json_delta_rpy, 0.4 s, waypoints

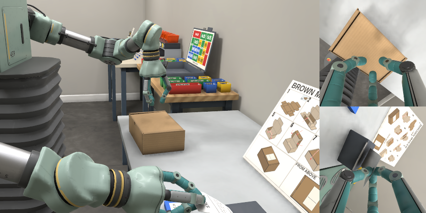R 577 -492 137, 89 30 -34, 34 6 94, 0, tips 0 -8 146, 5 3 145, -6 4 146. L 533 120 157, 10 -1 -99, 99 -9 10, 32, tips 0 24 147, 21 -12 146, -21 -12 147. Base. Camera 468 -1015 478, 7 95 -29, 100 -7 2

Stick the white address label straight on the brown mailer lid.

{"right": {"position": {"x": -2.9, "y": -2.6, "z": 27.6}, "rotation": {"roll": -0.8, "pitch": 3.6, "yaw": -0.5}, "thumb": {"thumb_x": 0.0, "thumb_y": 11.7, "thumb_z": -6.7}, "index": {"index_x": -14.1, "index_y": -8.0, "index_z": -10.0}, "middle": {"middle_x": 15.0, "middle_y": -8.8, "middle_z": -10.2}}, "left": {"position": {"x": -0.4, "y": -0.1, "z": 0.2}, "thumb": {"thumb_x": 0.0, "thumb_y": 0.3, "thumb_z": 0.1}, "index": {"index_x": -0.2, "index_y": 0.0, "index_z": 0.0}, "middle": {"middle_x": -0.4, "middle_y": -0.1, "middle_z": 0.1}}}
